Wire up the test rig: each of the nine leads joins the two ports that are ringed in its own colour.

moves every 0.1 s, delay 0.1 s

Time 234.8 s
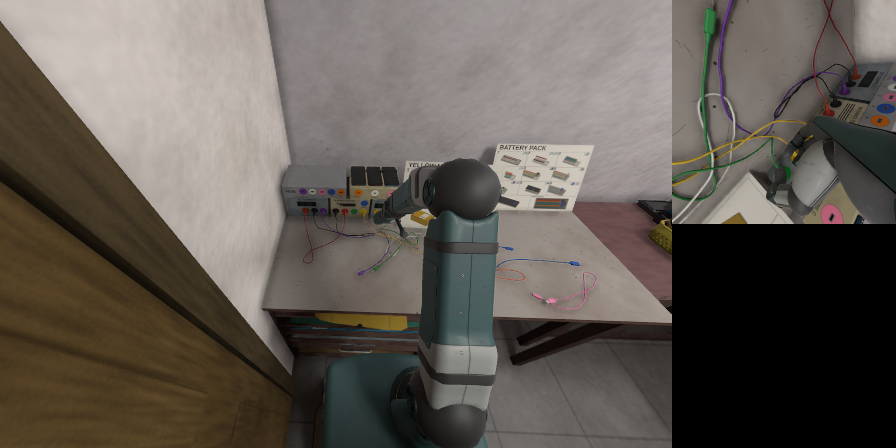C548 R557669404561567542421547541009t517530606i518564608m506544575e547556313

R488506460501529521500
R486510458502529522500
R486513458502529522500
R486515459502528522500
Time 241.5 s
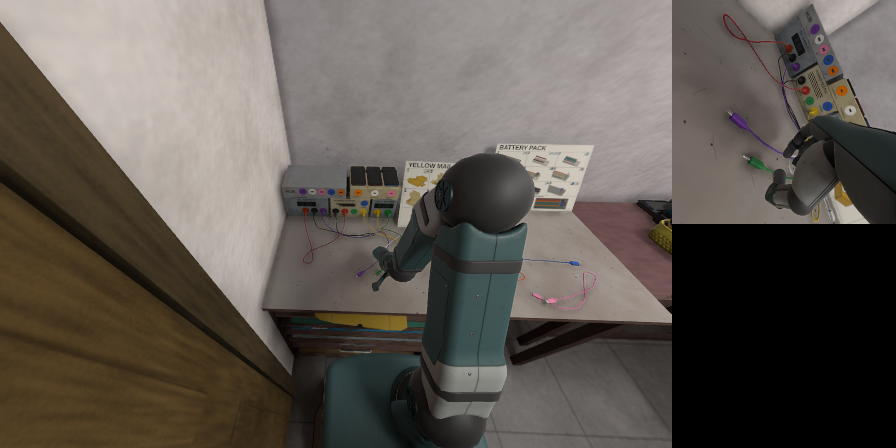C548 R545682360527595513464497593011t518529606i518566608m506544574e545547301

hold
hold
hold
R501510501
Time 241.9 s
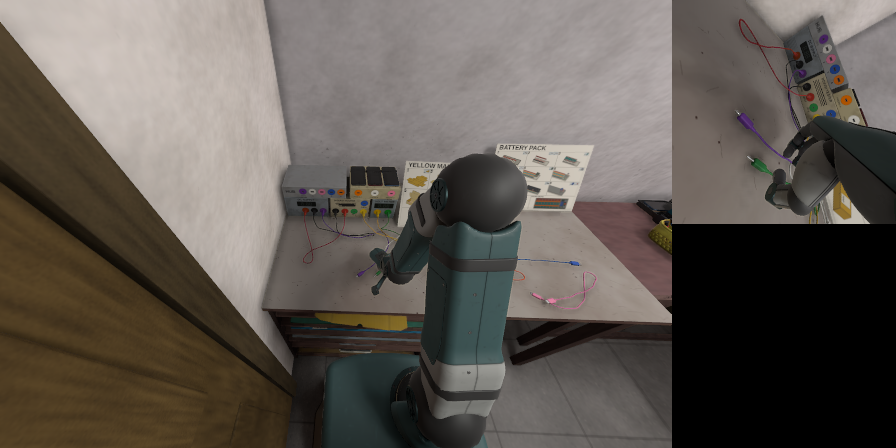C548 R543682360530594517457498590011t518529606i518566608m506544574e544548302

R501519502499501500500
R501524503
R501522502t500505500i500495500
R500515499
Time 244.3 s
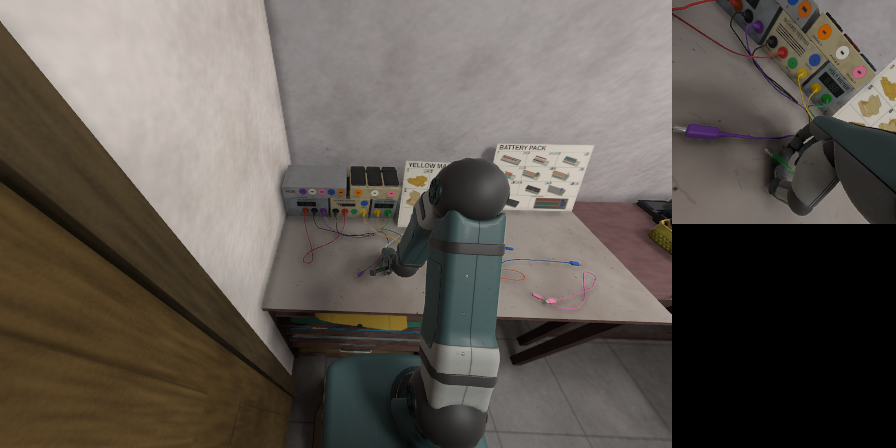C548 R549693366499600500509500600001t518534606i519557608m507544566e549555313

R506501503505525517500
R504501501507524517500
R502501500509524518500
R501502499511523518500
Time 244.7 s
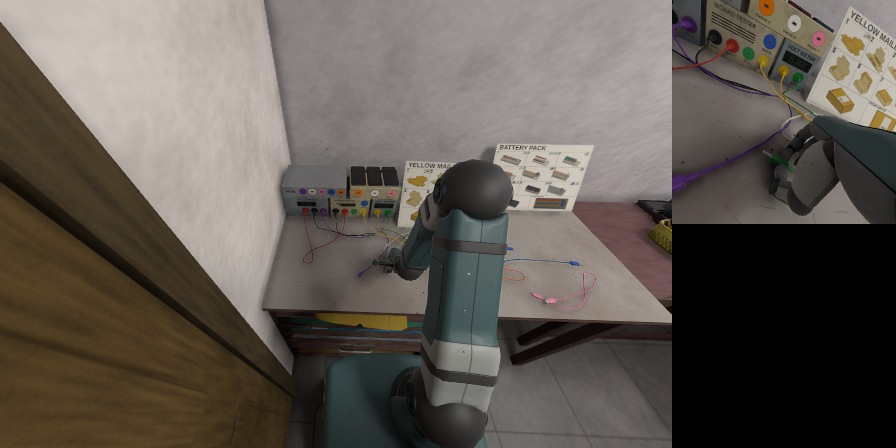C548 R550693367477597511543500590001t517534606i519557607m507544567e551557314

R500502498512520517500t500502499i500498499m500500501
R500501499511515513500
R500501499508510509500
hold
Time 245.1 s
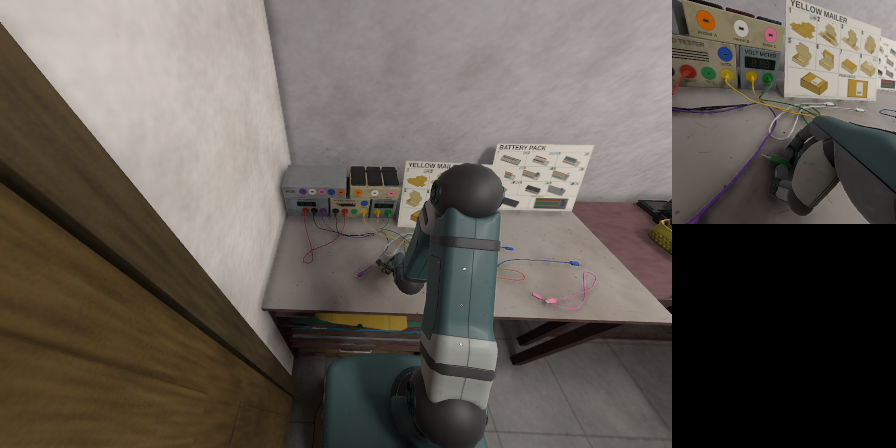C548 R550693368461586534566501575001t517535606i519557607m507544568e553561319

hold
R500501500
R500501500500500500500
Rt501503499i501496498
Rt501508497i501492496
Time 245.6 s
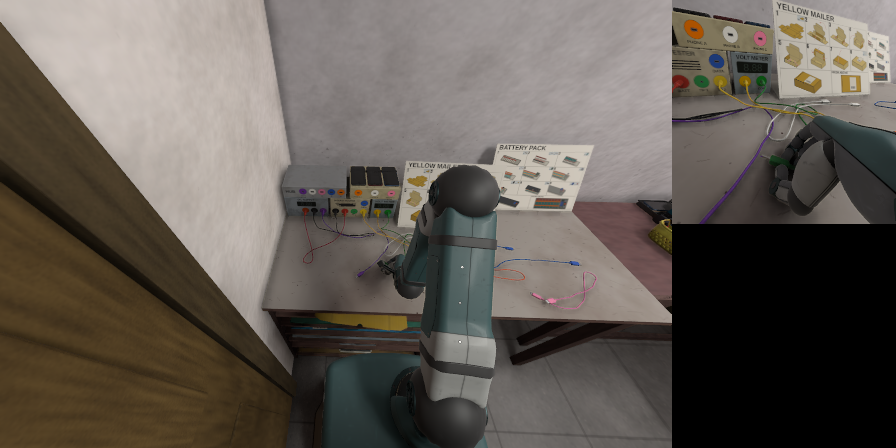C548 R550693368459583538569501572001t517535606i519557607m507544568e553563320

R500501501t502513494i503487493m500500498
Rt502517491i503484490m500500497
R499498501t502518489i504483489
R499491500t501517490i503484490m500500497
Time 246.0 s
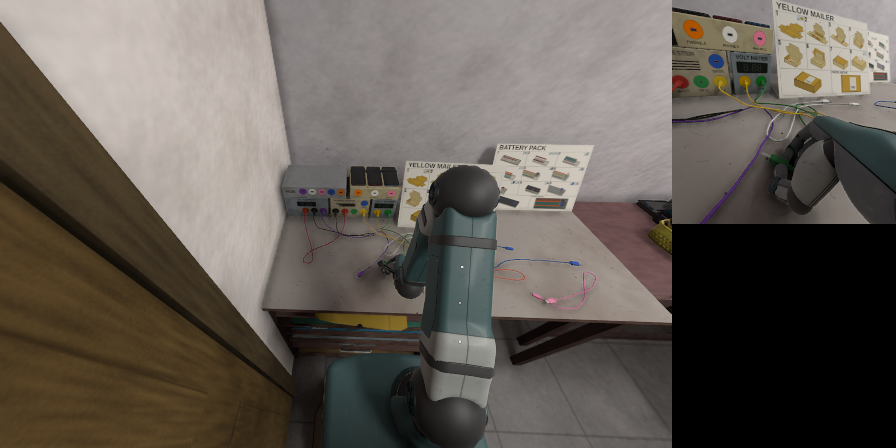C548 R550693368459583538569501572000t519535606i519556607m507544566e553563320

R498480504499502503500t501515491i503485491m500501498
R494468514497506508500t500511494i502489494m500501498
R488464527494510515500t499508496i501492496m500501498
R481470539491515520500
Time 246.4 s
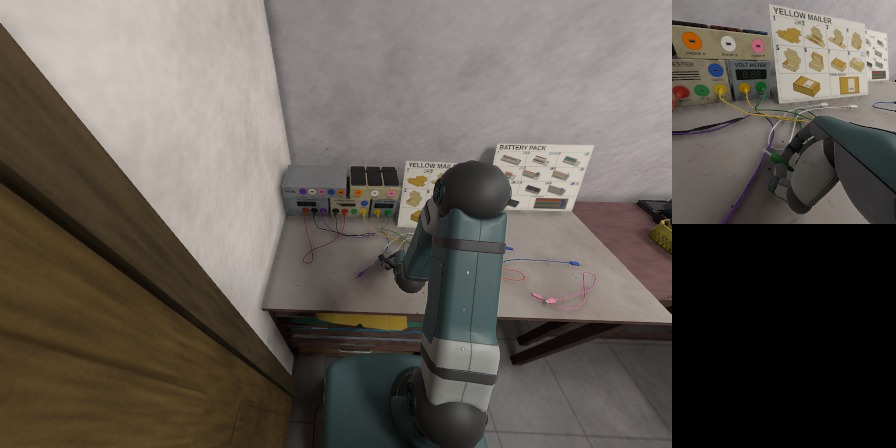C548 R549686370456581538572506570000t519535606i519556607m507545564e551556313

R476478547489518523500t499510495i501490495
R472483551488519522500t500512493i502488493
R471487550487520521500t501514492i503487491
R469493548487522520500t501516491i503485490
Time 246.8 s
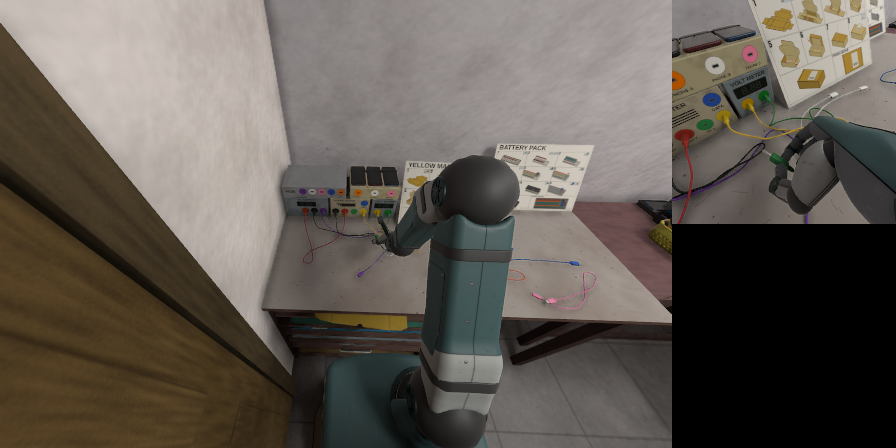C548 R539675388442572539579537549000t518535606i519556608m507545562e546552308

R468503543488525519500t501517489i501484488
R467514536489526518500t502518489i503483488
R470522532490526516500
R476526535491523513500
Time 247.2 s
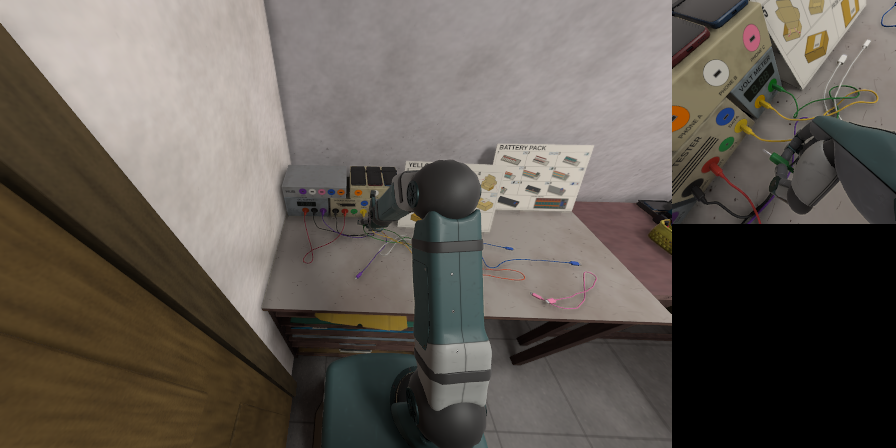C548 R526675406438563548576564514000t518536606i519556608m507545562e540559316

R483525536494518509500
R491518529497510505500
R497509519
Ri504483489
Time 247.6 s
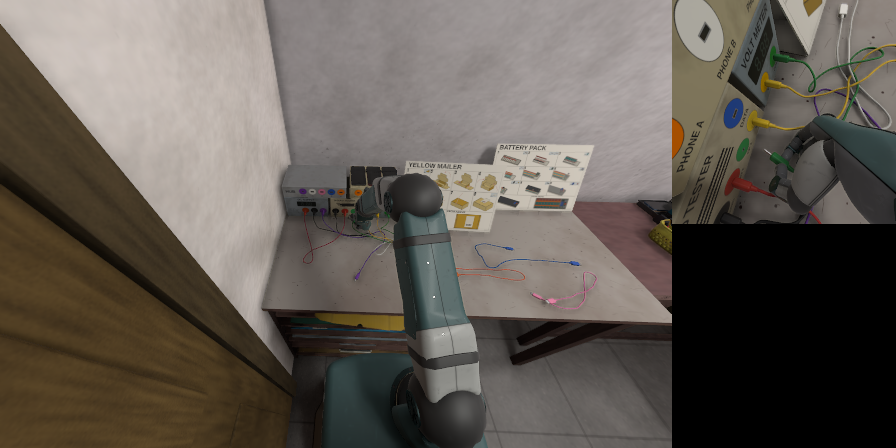C548 R519685420444560557566574488000t518536606i519556608m507545562e536572327

R501500503t501516490i503484490
Rt501512493i503488493
Rt501509495i502491495
hold
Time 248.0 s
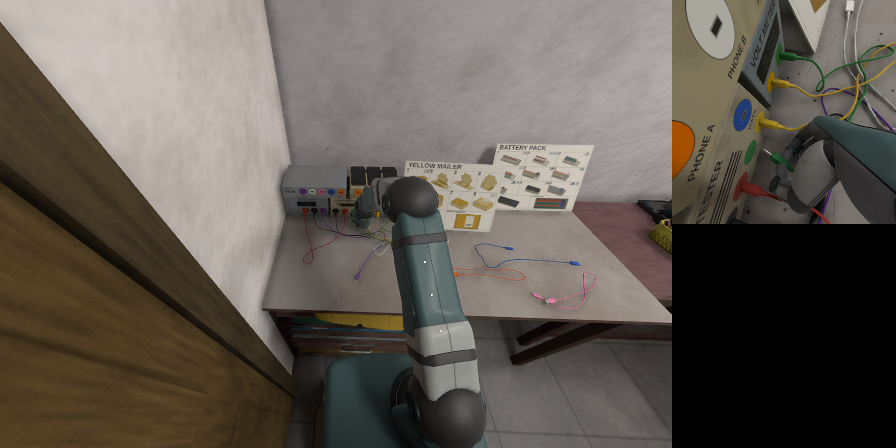C548 R519685423444559558566574488000t518536606i519556608m507545562e536574328

R499500502499497498500t500509495
R498500504498492496500
R498500506498490496500
R498500507499492497500t500510494i501490494
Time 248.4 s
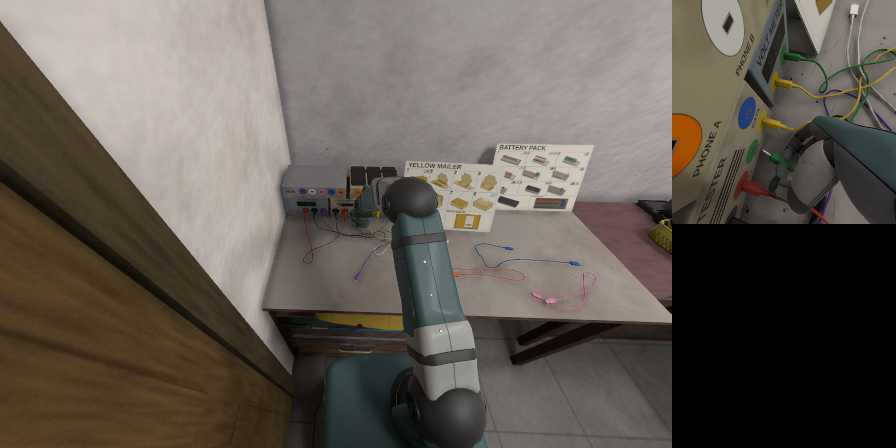C548 R518685423443561555568573490000t518535606i520556608m507545562e536575329

R499499507t501512493i502488493m500500501
R499499507500498499500t501514492i502486492
R500499506t501516491i503485491
R500499505t502518489i504483489
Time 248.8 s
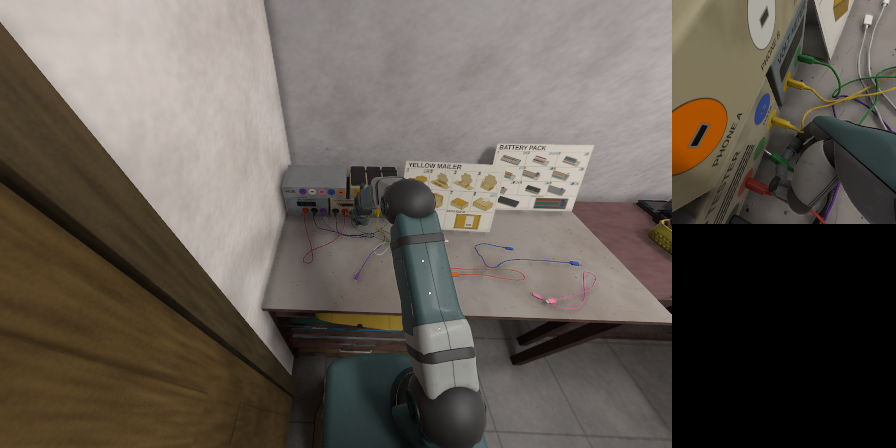C548 R518686425441564549571570495000t518536606i519556608m507545563e536577330

R501498504t502519488i504482488
R503496503500500500500i504482488
R504495502
R504495502
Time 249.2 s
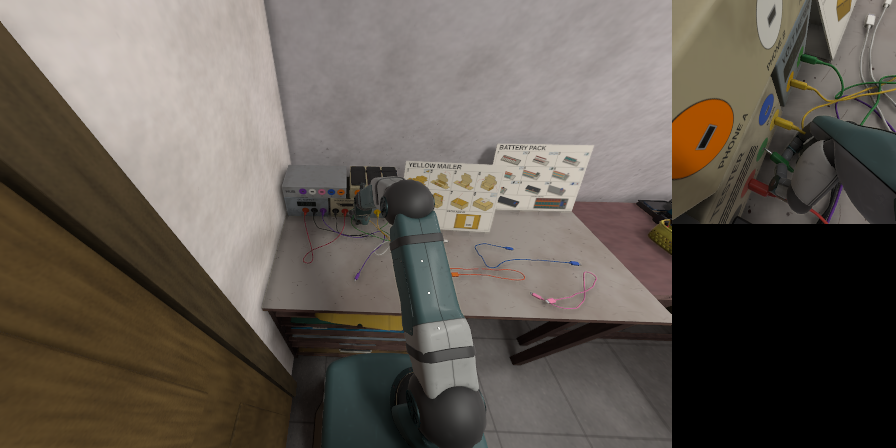C548 R518686426441564549571570494000t519536606i519556608m507545563e536578330

R504496502
R504496503500500500500
R503496503
R502498504
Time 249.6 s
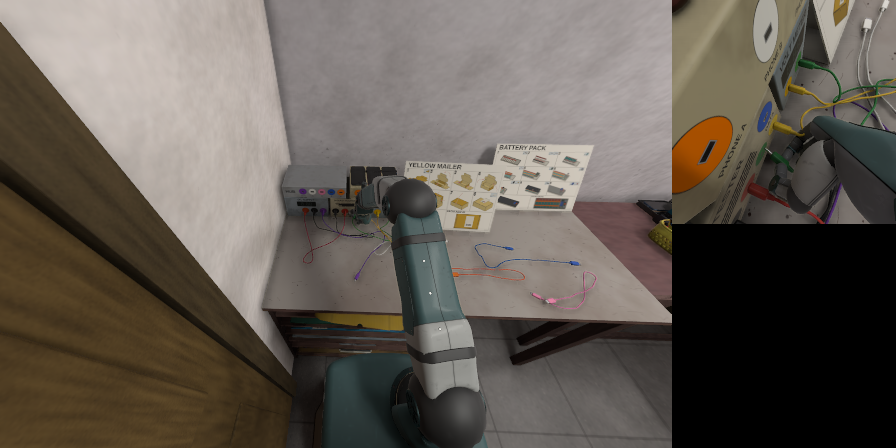C548 R519685426441564550571570494000t519537606i519556608m507545563e536577330

R500499504
hold
hold
hold
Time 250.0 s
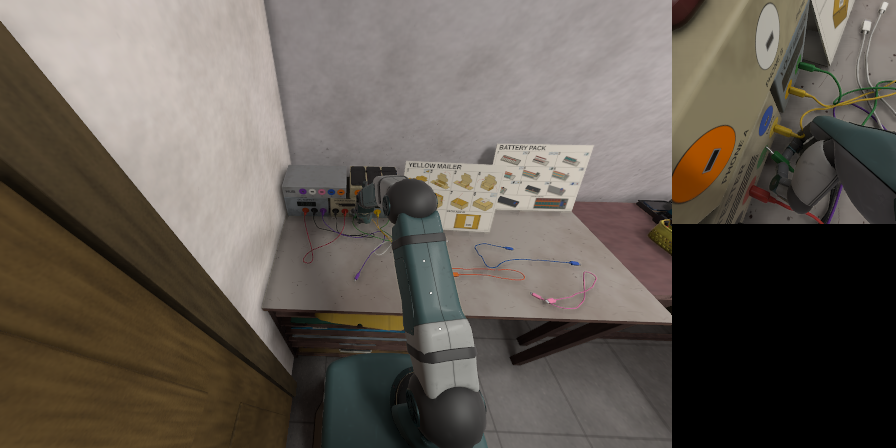C548 R520684427441564550571570494000t518537605i519556608m507545563e537577330

hold
R499499499
R499499496
R499500494
R499500493
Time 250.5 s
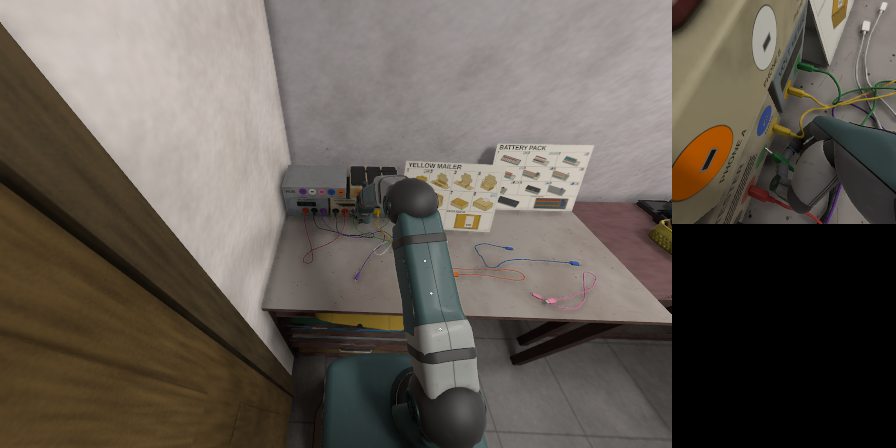C548 R520684426441564550571570494000t518537605i519556608m507545563e537576330

Rt501514493i503485491m500500499
R500499498t501510496i503489494
Rt501507497i502491495
Rt501508496
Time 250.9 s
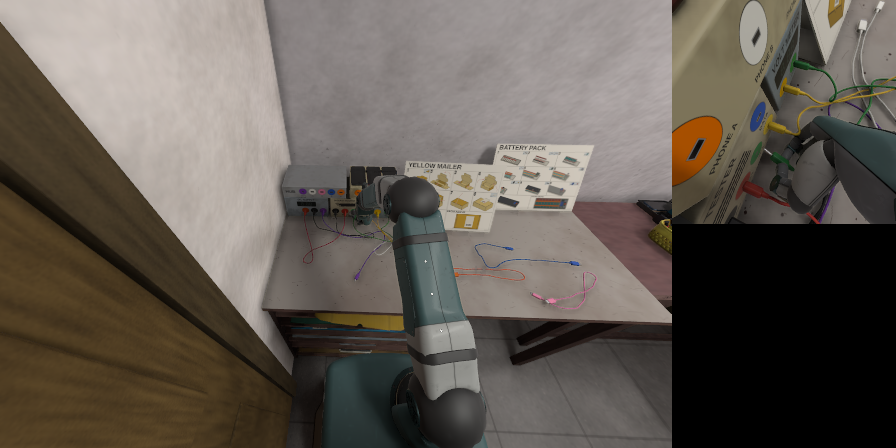C548 R520684424441564550571570494000t518537606i521556608m507545562e536575329

R500499500500499500500t502510495i496490494
R500500500t502512493i500487492
Rt502509495i500490494
Rt502509496
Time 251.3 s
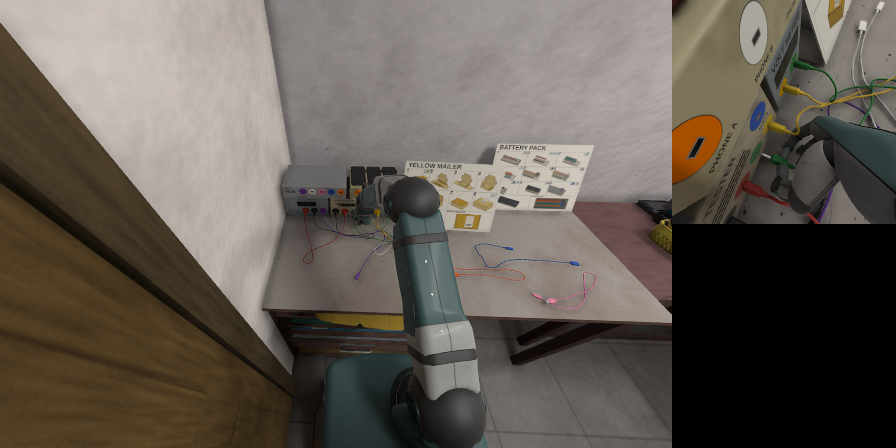C548 R520684424441564550571570494000t517537606i521556608m507545562e536575329

Rt502508496i501491495
R500500498
R500498492500499499500
R501495485501495498500
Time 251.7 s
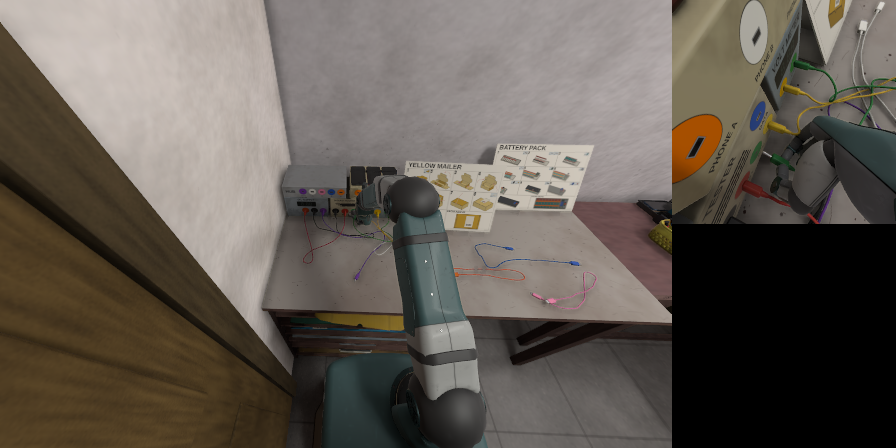C548 R520684423441564549571570494000t517536606i519556608m507545562e536575329

R502485480503486495500
R503476480504478491500
R504470486505472488500t502511495i502489494m500500501
R504471492506470486500t502513494i502487493
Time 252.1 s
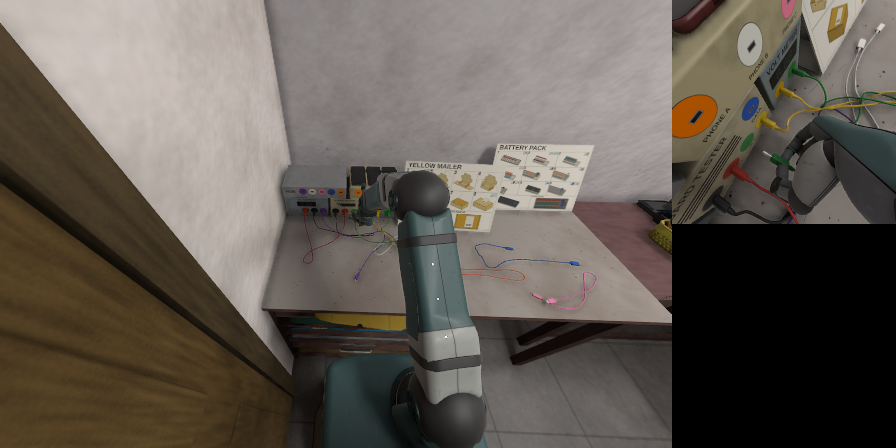C548 R520680417438566544575566506000t517536606i519556608m507545562e538567323

R504477494506469485500t503515492i503486491
R504485490506469485500t502510495i501489494m500500499
R504497483506470485500t502508496i500491495
R503507477507470485500
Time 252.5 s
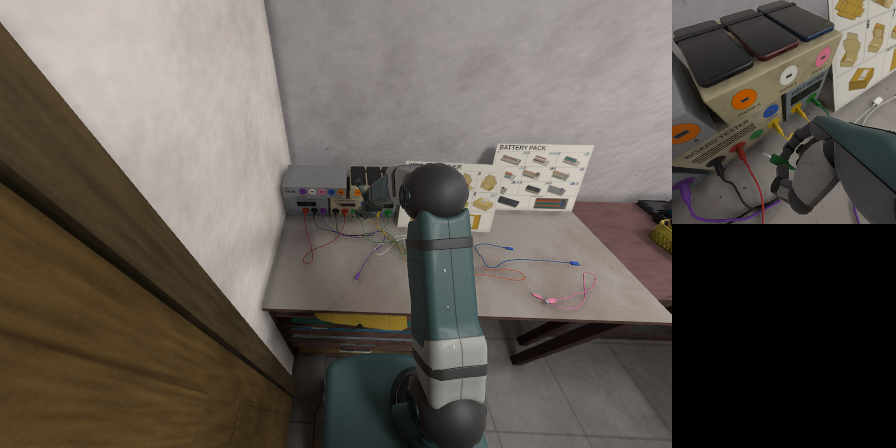C548 R522670412439577520574547547000t517536606i520555608m507545563e540560318

R502515472507470484500t502509496
R500518471507470484500t502511494i501489493m500500501
R499519473506471483500t502510495i501490494
R498517475506471483500t502509496i500491495
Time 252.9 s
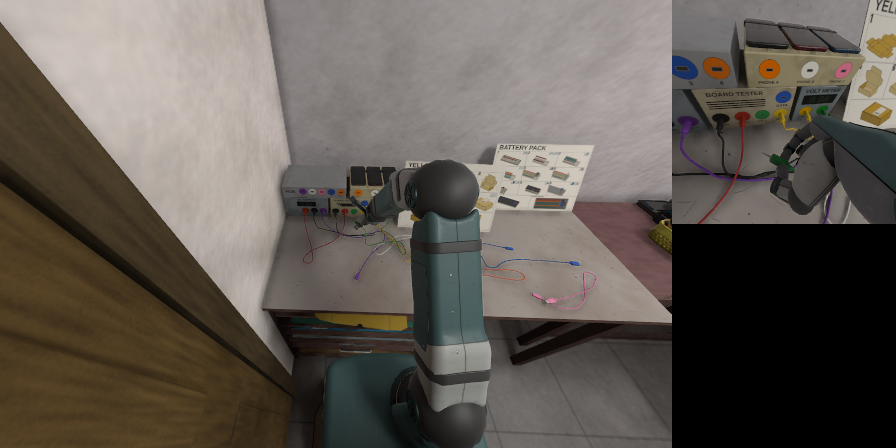C548 R524675401453588505556526579000t517536606i520555608m507545562e540557314

R498516477506471482500
R497516478507471482500
R497521479506473483500
R496525481505476485500
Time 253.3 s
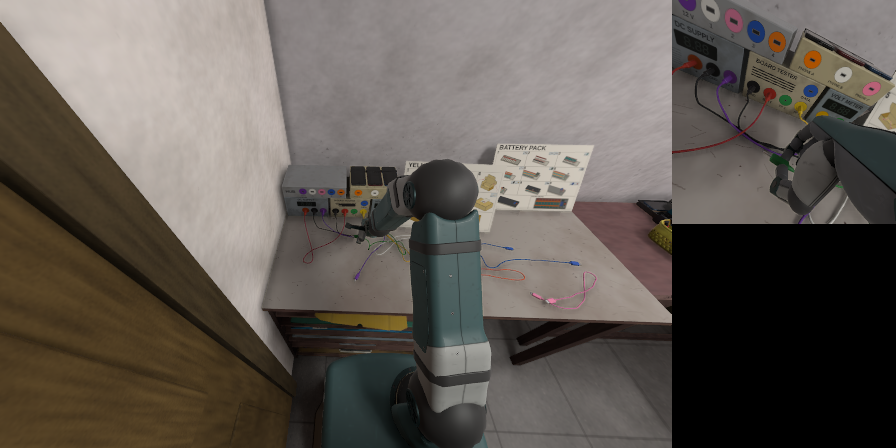C548 R524682391475597499523507597000t517536606i519555608m507545563e539557314

R497525488503484490500
R498520494502492495500
R499511498
hold
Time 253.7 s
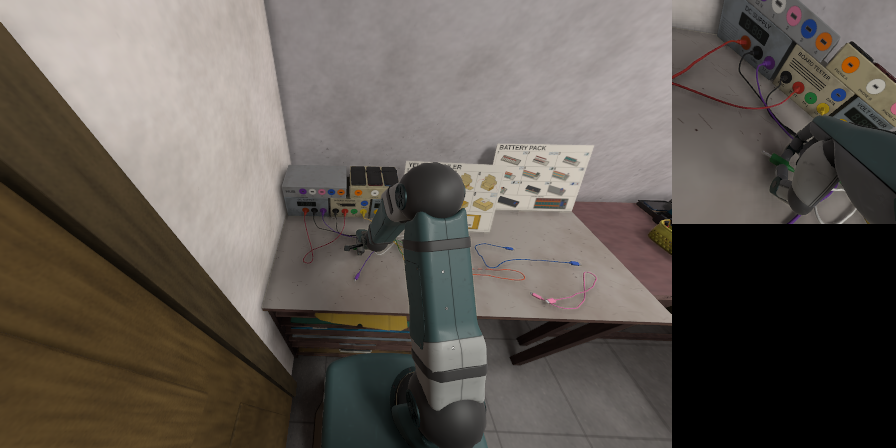C548 R524690386491600499500501600000t517536606i519555608m507545563e537561318

R500500500
hold
Rt501507497i501494497
Rt500502499i500498499
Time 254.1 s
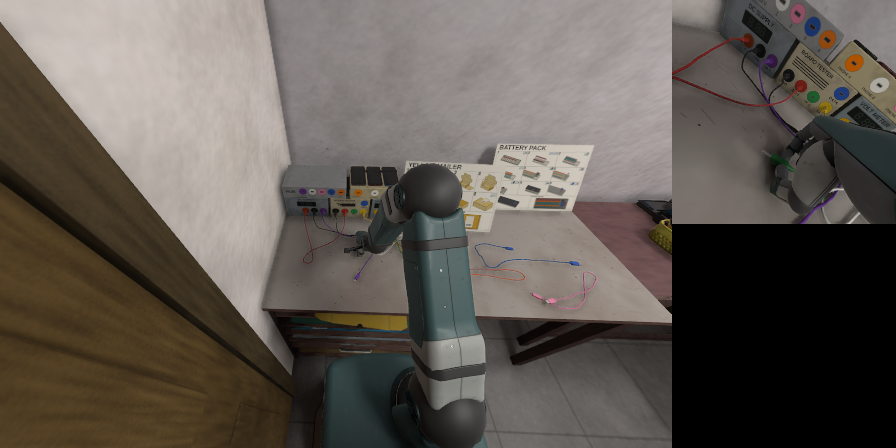C548 R524692385491600500499500600000t517536606i519555608m507545563e537561318

Rt500499500i500501500
Rt500497500i500503500
Rt500495500i499506499
Rt500493501i499508499m500499505
